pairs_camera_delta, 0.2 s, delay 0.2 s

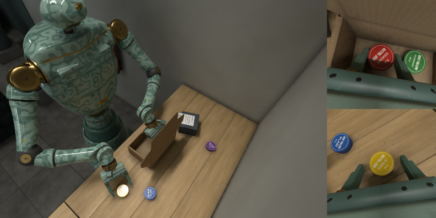R -207 391 887, 35 91 24, -82 42 -38, 84. L -9 188 1052, 43 81 41, -63 59 -50, 58. Base. Camera 977, 4 -61 -79

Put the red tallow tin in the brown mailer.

R: position x=+5 y=+12 z=+4 rotation rx=+0.0 ry=+0.0 rz=-0.1 grip=-31 | L: position x=+2 y=+8 z=+6 rotation rx=+0.0 ry=-0.2 rz=+0.2 grip=+15 | base forward=+0 left=+0 turn_left=+0.0
